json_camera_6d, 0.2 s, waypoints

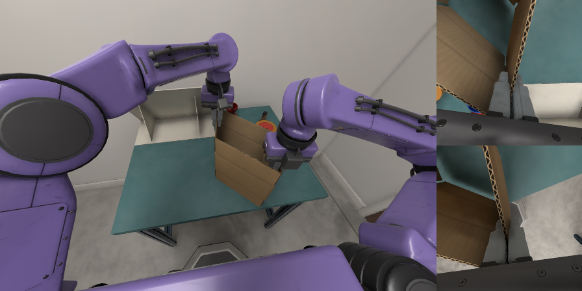R 155 65 395, 3 64 77, 100 2 -5, 7. L -4 -85 514, -3 64 77, -100 -5 1, 7. Base. Head -8 50. Camera 572, 0 -64 -77
{"right": {"position": [0.155, 0.065, 0.395], "rotation": [0.048, -0.772, 0.633, 0.998, 0.019, -0.053], "gripper": 0.007}, "left": {"position": [-0.004, -0.085, 0.514], "rotation": [-0.046, 0.770, -0.636, -0.999, -0.053, 0.008], "gripper": 0.007}, "base": [0.000, 0.000, 0.000], "head": [-0.141, 0.872]}

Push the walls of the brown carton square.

{"right": {"position": [0.144, 0.078, 0.396], "rotation": [0.419, -0.700, 0.578, 0.908, 0.313, -0.278], "gripper": 0.000}, "left": {"position": [0.020, -0.080, 0.520], "rotation": [-0.417, 0.704, -0.575, -0.909, -0.326, 0.260], "gripper": 0.000}, "base": [0.000, 0.000, 0.000], "head": [-0.141, 0.872]}
